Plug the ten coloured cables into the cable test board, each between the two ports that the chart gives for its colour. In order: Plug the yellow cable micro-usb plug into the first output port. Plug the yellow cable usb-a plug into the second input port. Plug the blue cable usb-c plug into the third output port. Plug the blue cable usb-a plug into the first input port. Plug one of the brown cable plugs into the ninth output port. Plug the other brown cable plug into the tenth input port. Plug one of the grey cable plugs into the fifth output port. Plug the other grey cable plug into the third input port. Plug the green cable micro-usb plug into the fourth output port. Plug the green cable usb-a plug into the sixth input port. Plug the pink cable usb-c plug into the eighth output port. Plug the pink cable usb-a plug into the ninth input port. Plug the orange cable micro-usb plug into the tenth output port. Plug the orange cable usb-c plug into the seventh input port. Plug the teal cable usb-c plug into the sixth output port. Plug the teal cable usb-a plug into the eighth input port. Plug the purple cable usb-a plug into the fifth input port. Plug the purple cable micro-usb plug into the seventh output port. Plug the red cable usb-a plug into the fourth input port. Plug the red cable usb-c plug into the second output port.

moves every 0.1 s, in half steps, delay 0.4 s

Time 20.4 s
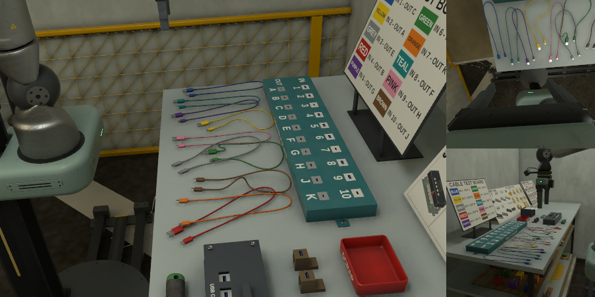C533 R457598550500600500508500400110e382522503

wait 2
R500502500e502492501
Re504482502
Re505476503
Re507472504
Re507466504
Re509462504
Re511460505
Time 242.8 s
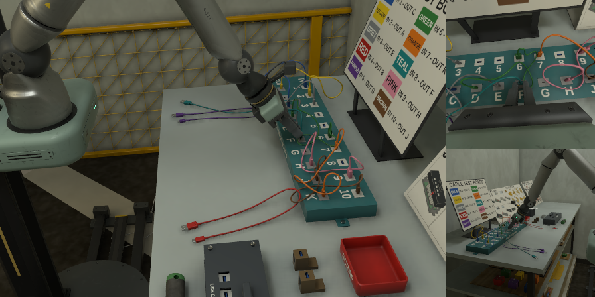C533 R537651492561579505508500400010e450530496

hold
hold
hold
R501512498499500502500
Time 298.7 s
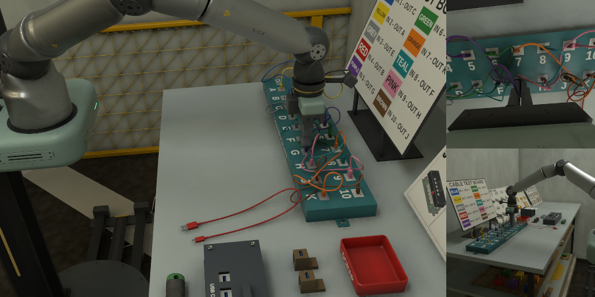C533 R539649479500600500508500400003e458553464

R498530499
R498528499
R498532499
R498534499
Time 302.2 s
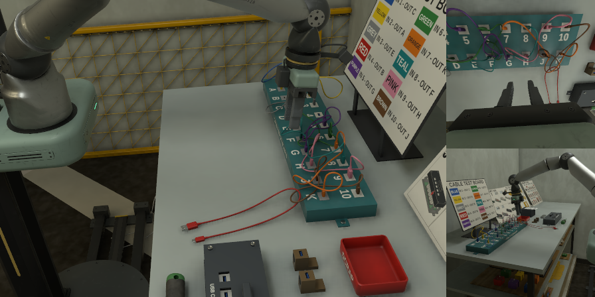C533 R522628465478597489520493402030e451543463

R412552426492482543500
R418558431492484539500
R426562437492488534500
R437564447492494530500e514548476
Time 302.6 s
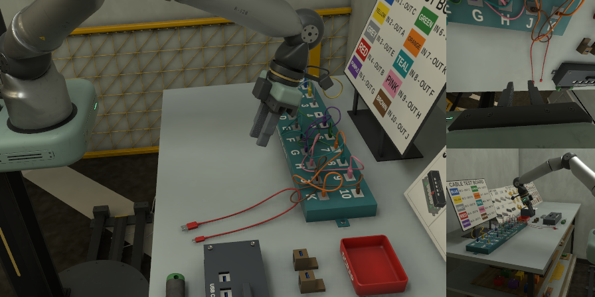C533 R505633450455587478533494406030e449544459

R450562457493496523500
R466546470495498515500
R480528481497498510500
R491514491
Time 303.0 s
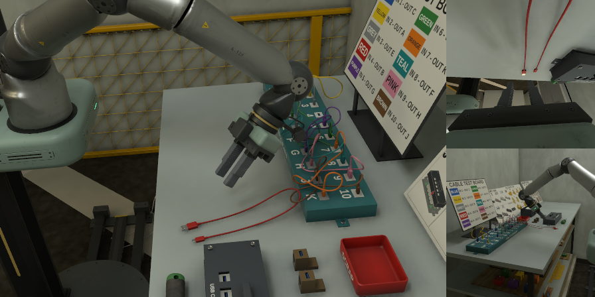C533 R487648435435569469542499409030e452553454

R497504496499500502500
hold
hold
hold
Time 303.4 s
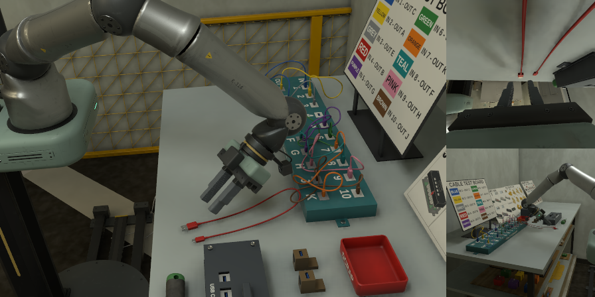C533 R484653431431564467544500410030e454558452

R490506497499504502497
R479512492497506505500
R468518484496510509500
R464522482496512509500
R473524487496510507500
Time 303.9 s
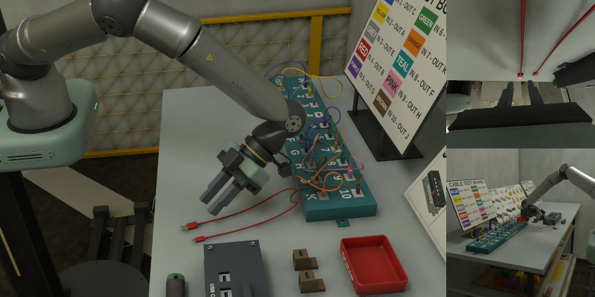C533 R483653431431564467543500410030e454559452

R486522493498506504500
R496518498499502502500
R498510499
R500504500
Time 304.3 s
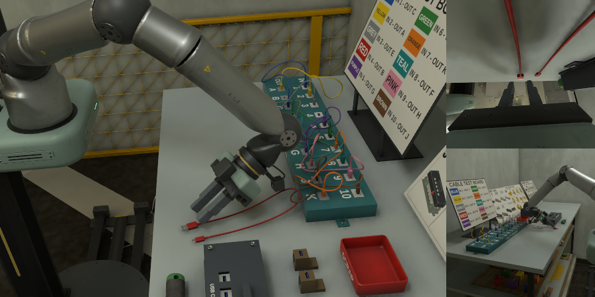C533 R476658428424558471536500407027e454563450

R500502500
hold
hold
R500502500500500500473
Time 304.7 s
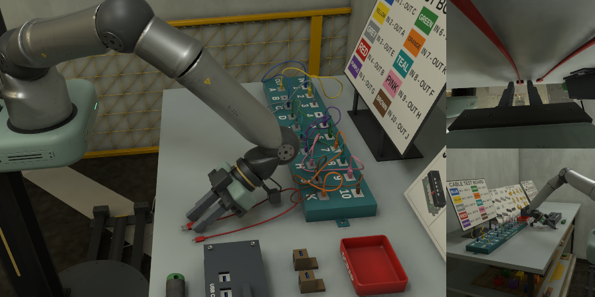C533 R475661427423557471535500406027e455565450

hold
hold
hold
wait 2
R501492498500500500505
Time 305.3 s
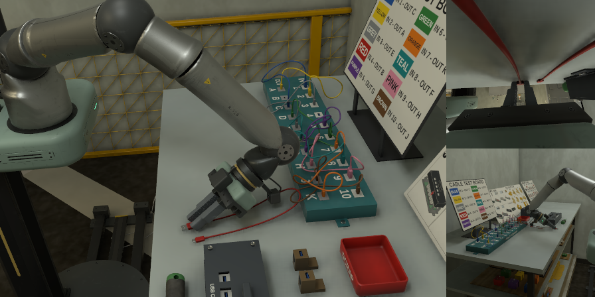C533 R475661427423557471535500406014e455565450

R500482500
R499470511501496498500e487474498
R498462521502492496500
R498458541503484495500
R497460561504478495500
R498464577505472494500
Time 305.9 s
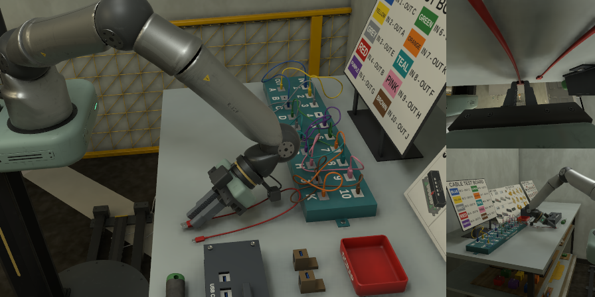C533 R475656429424558470537500407014e454562450

R498468581505468494500
R496470585503466495500e489448541
R496474585503468495500e490456542
R494480584504468495500e492462543
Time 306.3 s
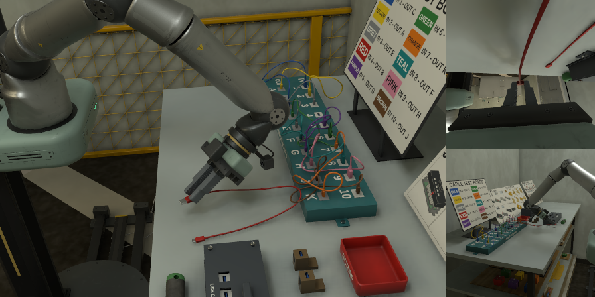C533 R475648443434563459553500415014e451549456

R493484583504468497500e495468542
R491490582504468497500e499474542
R491494582502468496500e501478543
R491494582501468498500e504484546
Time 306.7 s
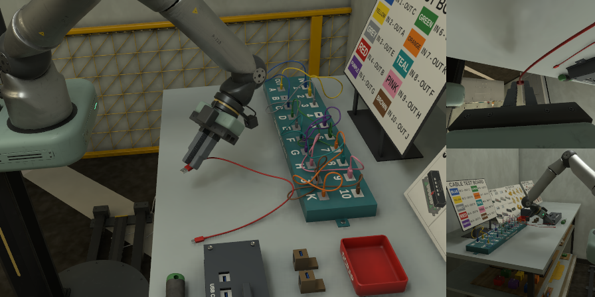C533 R474643459447566446571500429014e448538466

R490492584500468500500e508488548
R491492582498468499500e511492550
R491492582497468501500e514496554
R490492584495468502500e516500559
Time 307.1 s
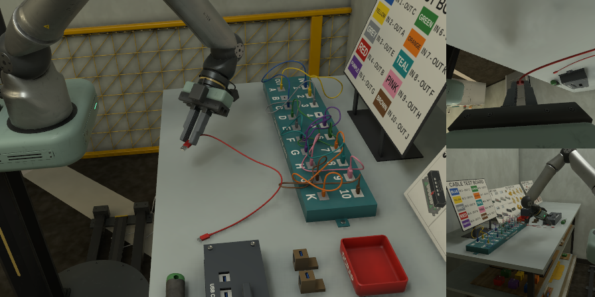C533 R471641480465567435588499452014e449534475

R491492582493468501500e517506562
R491492582492468503500e518510562
R492492581491470505500
R491494578492474503500
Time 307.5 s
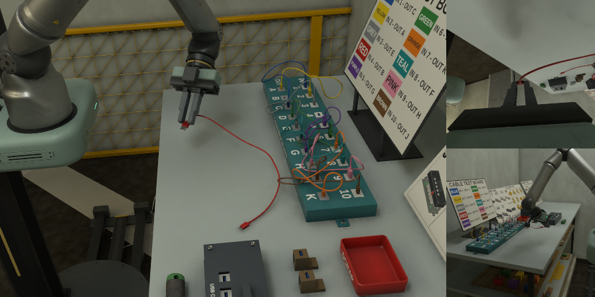C533 R469639498482565426597498475014e451532487

R492496572495476502500
R493498564496478500500
R493498559497480501500e509514545
R492498556497482501500e507514539
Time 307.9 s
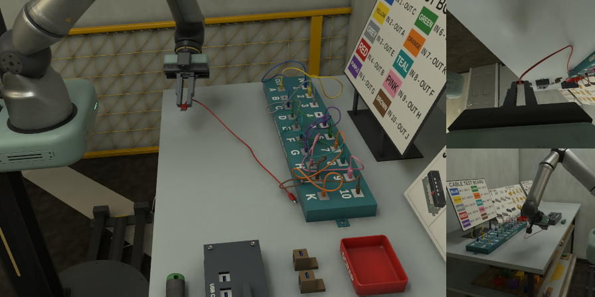C533 R467637516498560420600499497014e455535502

R493500555498482499500e504514542
R494500557498482499500e503514544
R494500557498482499500e502514546
R492500556496482498500e501514547
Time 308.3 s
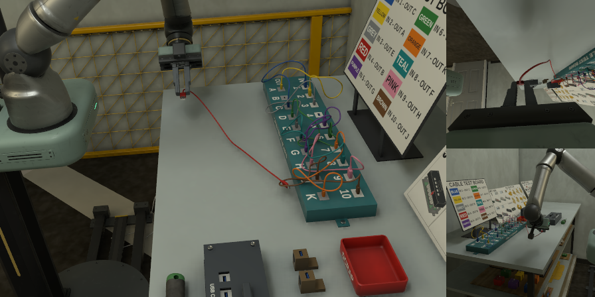C533 R465637528510558419599500512014e456537512

R493500555496482500500e498516550
R495498551496484500500e487506554
R494498544496486498500e478496554
R495498533496490498500e482498540
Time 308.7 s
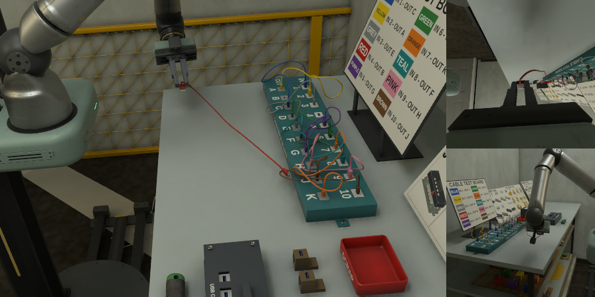C533 R464637541522556420597499526014e457541522

R498500521498492499500
R499500511
hold
hold
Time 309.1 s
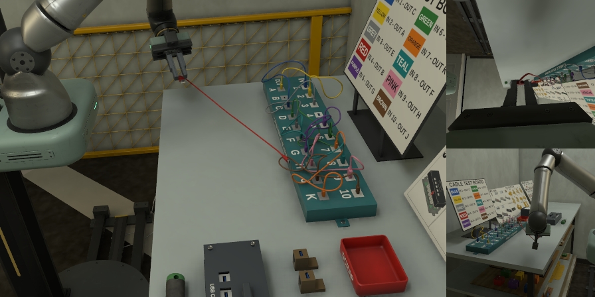C533 R463637550530553421594500535014e454541533

hold
hold
hold
hold
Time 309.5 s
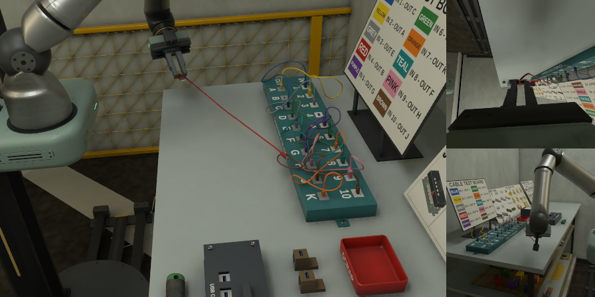C533 R463637550531553421593499536014e453541534

hold
hold
hold
hold
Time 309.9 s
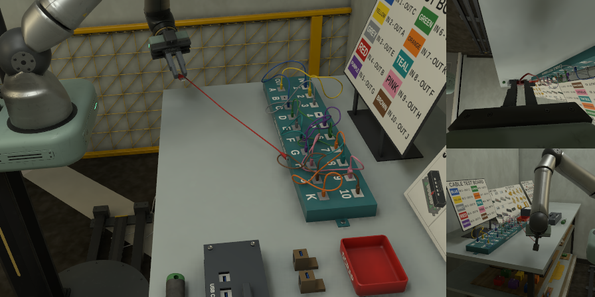C533 R463637550531553421593499536014e453541534

R497500505
R495500511
R490500520
R487500527e487502527
R483500530499500502500e478494536
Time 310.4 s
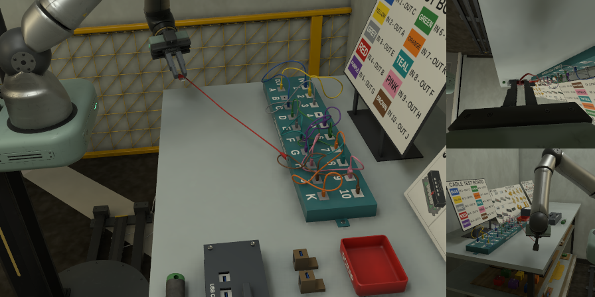C533 R463637550531553421593499536014e453541534

R484500528e482498531
R489500522
R493500514
hold
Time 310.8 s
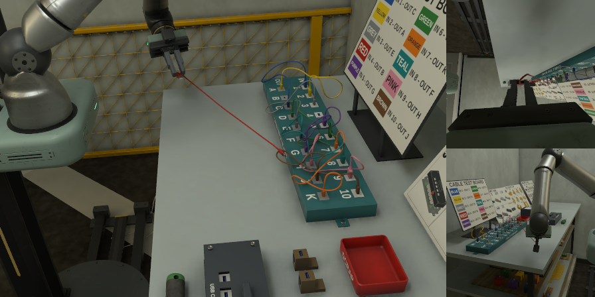C533 R460637555530553421593500536014e451541539

hold
hold
hold
R499500502
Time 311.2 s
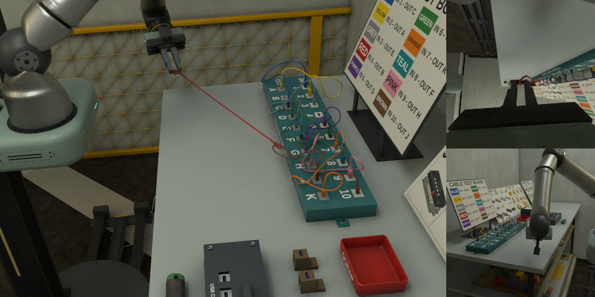C533 R458637559530553421593500535014e449542542

hold
R502502496
R508504488
R516506477
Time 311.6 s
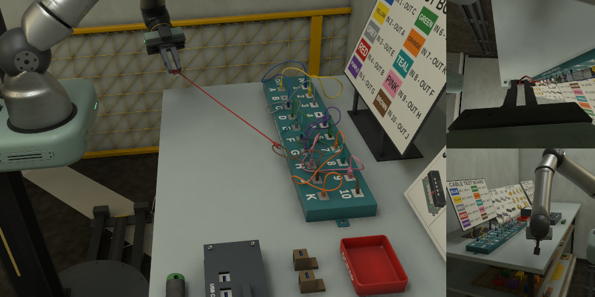C533 R458637559530553421593500536014e449542542

R525510463498498499500
R530512452
R534514448498498499500
R536514444498498499500
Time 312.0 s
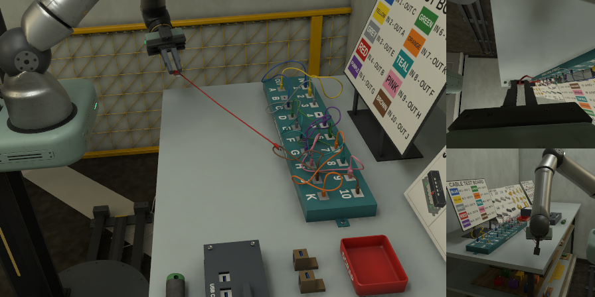C533 R459637557530553421593500536014e450541541

R535514446498498499500e514500467
R534514448498498499500e516502468
R534514450498498499500e512502470
R527512458498498499500
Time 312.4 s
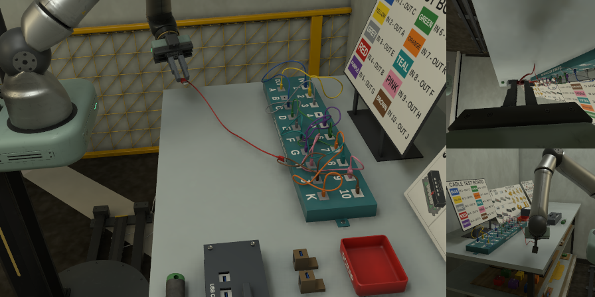C533 R467641545532552421593500537014e452540535

R519508471
R510504485
hold
R501500498
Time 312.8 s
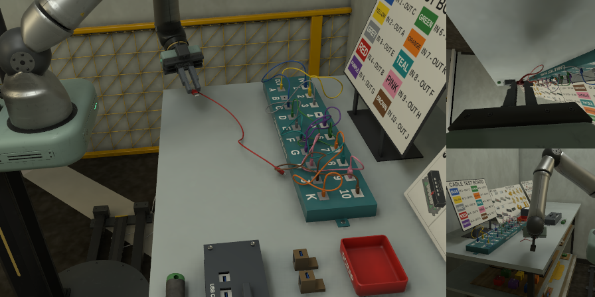C533 R474644535533550420592500538014e455541528

hold
hold
hold
hold
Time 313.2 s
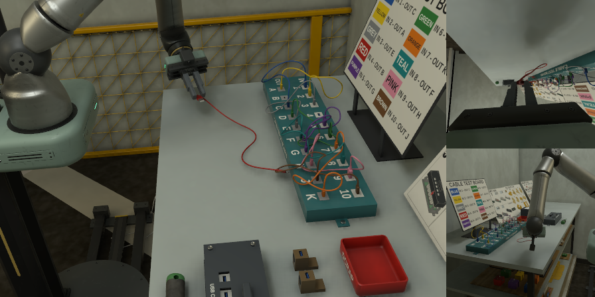C533 R476644533533550420592500539014e455541527

hold
hold
R498500504
R494502508
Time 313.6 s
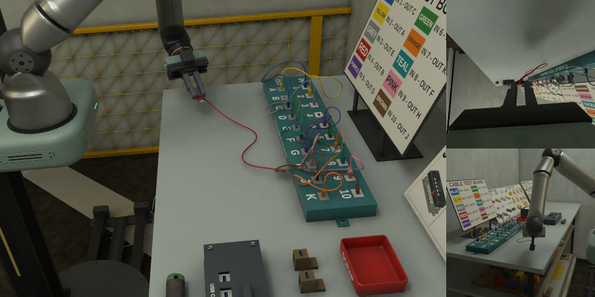C533 R476644533533550420592500538014e455541527

R491502513498500499500
R487504518
R485504522
R484504523
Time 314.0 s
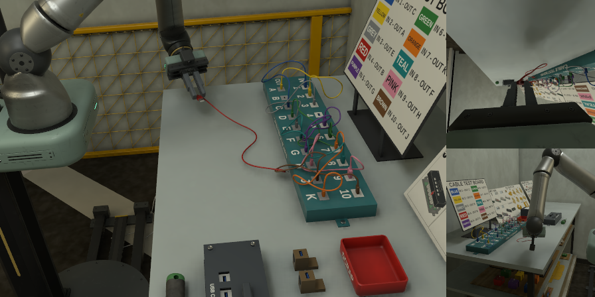C533 R475644533533550420592500538014e455541528

R482504522498500499500
R482504522
R482504522
R482504522
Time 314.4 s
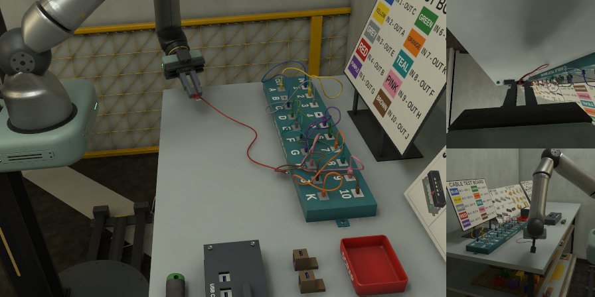C533 R473645537534550420592500538014e455543532

R483504525498500499500
R483504525e502516519
R482504522
R483504521
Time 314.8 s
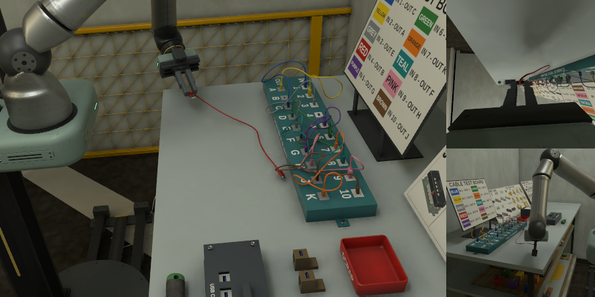C533 R468646543534549419592500539014e455545536

R485504522
R486504520498500499500
R488504514
R493502510
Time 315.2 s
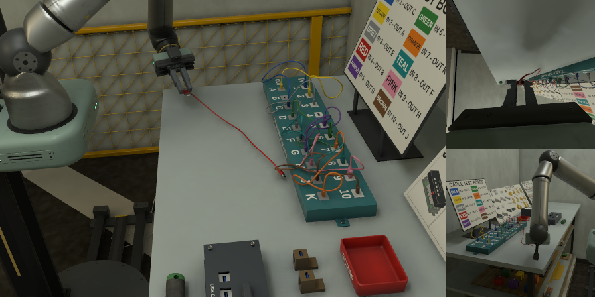C533 R464647548534548419592500539014e454547541

hold
R499500502
hold
hold
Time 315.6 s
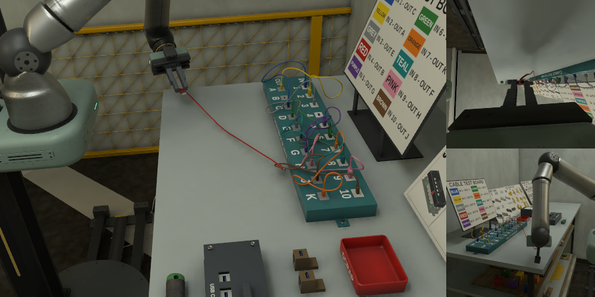C533 R462648551534547419592500539014e454549544

hold
hold
hold
hold
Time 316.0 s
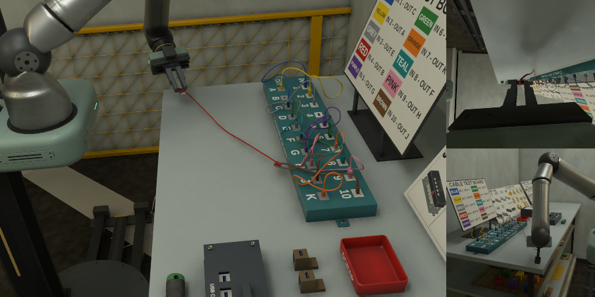C533 R462648551534547419592500539014e454549544

hold
R498502504
R494506508
R491508513498500499500
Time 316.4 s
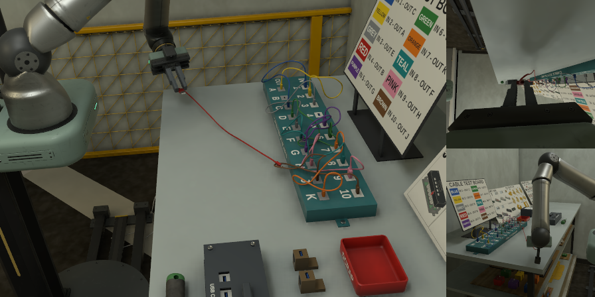C533 R462648551534547419592500539014e454549544

R489510517
R488512521
R489512519498500499500
R492508516
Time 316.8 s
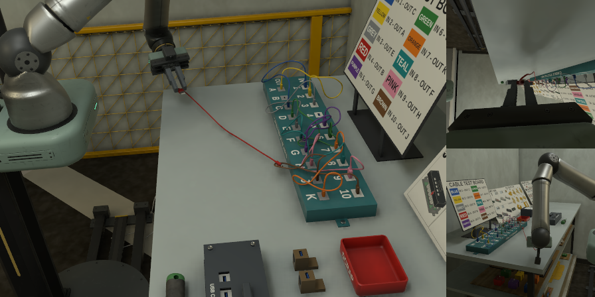C533 R461649553534547418592500539014e453551546

R495506511
hold
R499500502
R499500502
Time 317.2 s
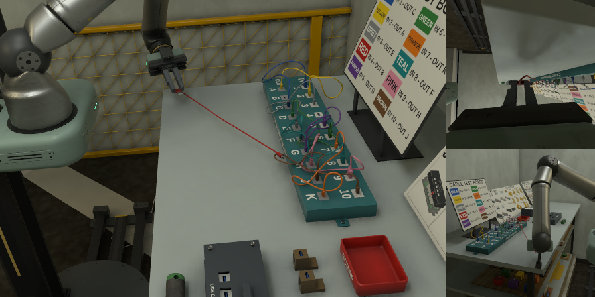C533 R459651557534545418592500538014e453554550

hold
hold
hold
hold
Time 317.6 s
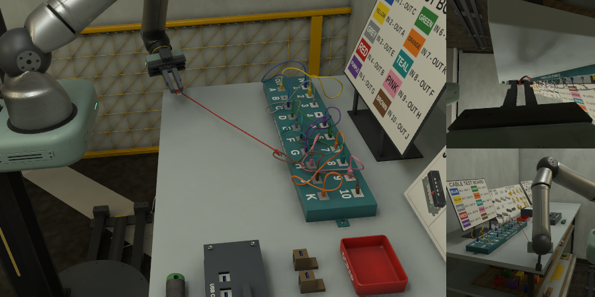C533 R458651558534545418592500539014e453554551

hold
R500490500
R501478498501498503500e486474497
R511466492503496508500e478452485
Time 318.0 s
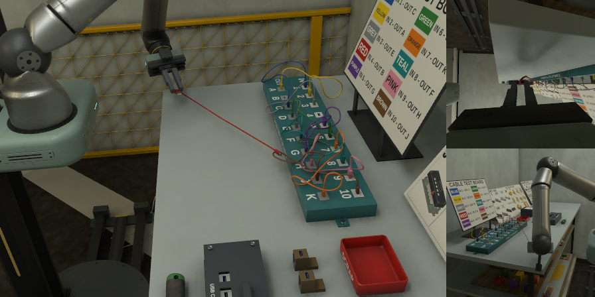C533 R458651558534545418592500538014e453554551

R523458485506492514500
R543458467515484529500
R562464455520476541500
R573476447524470547500
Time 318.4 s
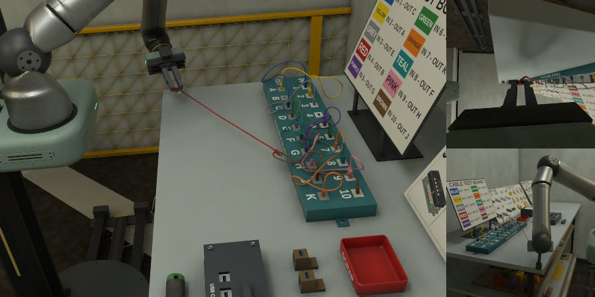C533 R458648557535546418592501539014e450549549

R576486446525464548500
R576496446528458547500e494460366
R575502448531452546500e494476366
R575506448531450542500e491490369
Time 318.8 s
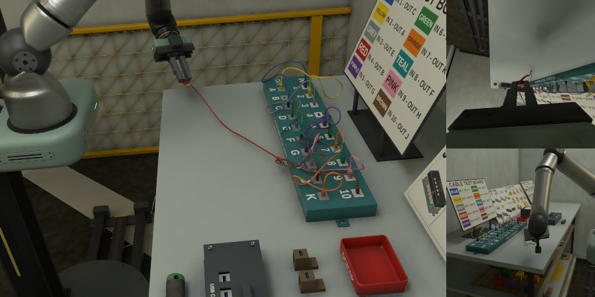C533 R471639548531567432581520556014e450534527

R574506449533448536500
R572506448533446532500
R573504447533448527500
R576506446530454521500
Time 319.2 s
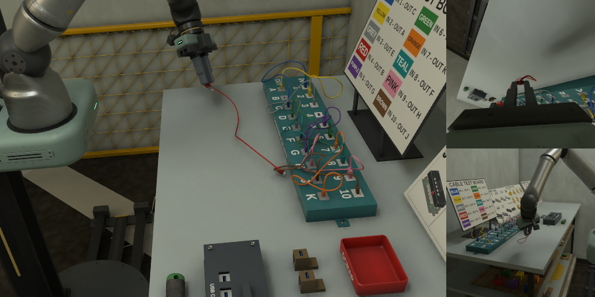C533 R486639538523586455552528581014e449528498

R577510447526460515500e514566398
R569520454520470510500
R560530465512482503500
R545540484504490500500
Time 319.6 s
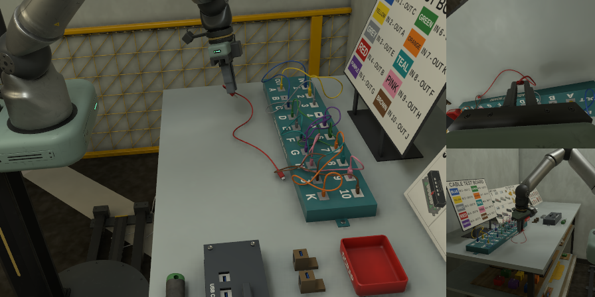C533 R502640527514598486512513598014e449535472

R534544494
R527534500
R521518503500500500500
R517506502
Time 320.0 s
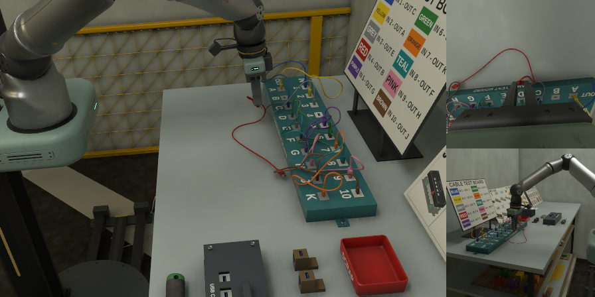C533 R516645518509600501493500600014e454548461

R515498501
R513494502
R517492502
R519494503501500498505
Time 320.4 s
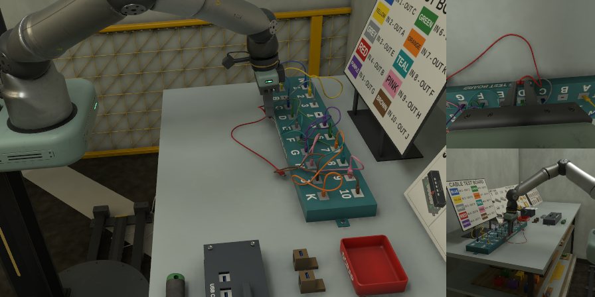C533 R522651518508600501492500600014e457553463

R517496502
R513498502
R508498502
hold
